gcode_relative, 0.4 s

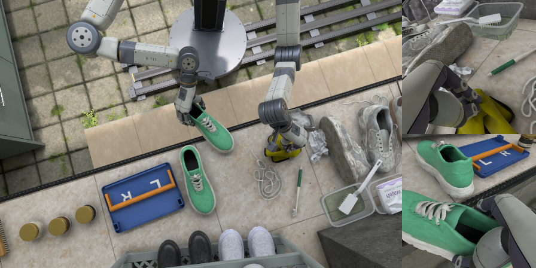R 545 -29 40, 28 42 -86, 83 -55 0, 57, tips 15 13 124, 21 85 125, 4 85 125, -12 83 121, -28 84 110. L 655 296 80, 26 0 -96, -20 -98 -5, 0, tips 16 -39 124, 25 -50 126, 6 -50 125, -10 -43 56, -22 -42 51. Base. Camera 752 -11 1066, -13 0 -99, -5 100 0

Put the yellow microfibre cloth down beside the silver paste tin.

T1 G91 G1 X0.0 Y0.0 Z0.0 A0.0 B0.0 C0.0 S42.5
T2 G91 G1 X-0.1 Y0.0 Z-40.8 A0.1 B0.0 C0.4 S0.0
